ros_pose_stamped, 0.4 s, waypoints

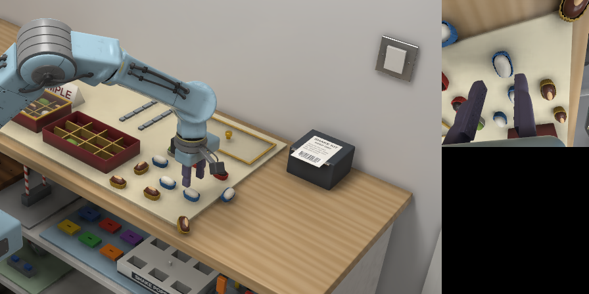R 400 -400 949, 0 0 -100, -100 6 0, 34. Camera -643 -1139 1850, 71 45 -54, 58 -81 8
pose: {position: {x: 0.3996, y: -0.3998, z: 0.9485}, orientation: {x: -0.686, y: 0.728, z: 0.001, w: 0.002}}
gripper: {position: 0.0343}

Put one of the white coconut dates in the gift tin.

pose: {position: {x: 0.4039, y: -0.3973, z: 0.9147}, orientation: {x: -0.686, y: 0.728, z: -0.001, w: 0.002}}
